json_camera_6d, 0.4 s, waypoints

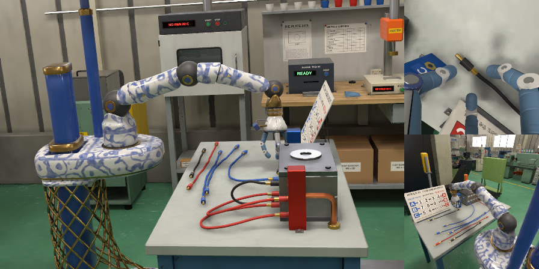R 284 77 2037, 5 100 8, 0 -8 100, 47, tips 0 -32 146, 27 16 147, -27 16 146. Base. Camera 1525, -6 -96 -26
{"arm": {"position": [0.284, 0.077, 2.037], "rotation": [-0.999, 0.052, 0.001, -0.003, -0.082, 0.997], "gripper": 0.047, "thumb": [0.000, -0.032, 0.146], "index": [0.027, 0.016, 0.147], "middle": [-0.027, 0.016, 0.146]}, "base": [0.000, 0.000, 0.000]}

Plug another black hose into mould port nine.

{"arm": {"position": [0.295, 0.091, 2.040], "rotation": [-0.998, 0.061, 0.002, -0.003, -0.078, 0.997], "gripper": 0.047, "thumb": [0.000, -0.031, 0.146], "index": [0.028, 0.016, 0.146], "middle": [-0.027, 0.016, 0.146]}, "base": [0.000, 0.000, 0.000]}
